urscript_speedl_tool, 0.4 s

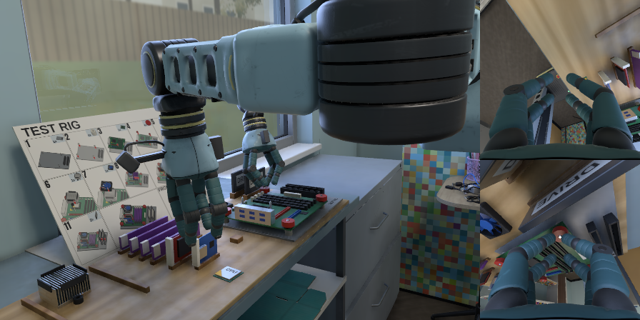R 53 274 964, 14 94 -32, 91 0 40, 7, tips 18 -14 131, 19 10 129, -19 13 131, -19 -13 131. L -68 208 511, 7 100 2, -40 1 92, 18, tips 18 17 131, 19 -17 131, -19 -17 131, -19 17 131. Base. Camera 342, -1 22 98, 100 5 0

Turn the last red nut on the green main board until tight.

speedl(in_tool([0.009, -0.024, -0.002, 0.80, -0.01, 1.96]), a=5) # right
rq_move(207) # right
set_thumb([0.000, 0.000, 0.000]) # right
set_index([0.000, 0.011, 0.004]) # right
set_middle([0.000, 0.000, 0.000]) # right
set_ring([0.000, 0.000, 0.000]) # right
speedl(in_tool([0.000, 0.000, 0.000, 0.00, 0.00, 0.00]), a=5) # left
rq_move(215) # left
set_thumb([0.000, 0.000, 0.000]) # left
set_index([0.000, 0.000, 0.000]) # left
set_middle([0.000, 0.000, 0.000]) # left
set_ring([0.000, 0.000, 0.000]) # left
set_base([0.000, 0.000, 0.000])
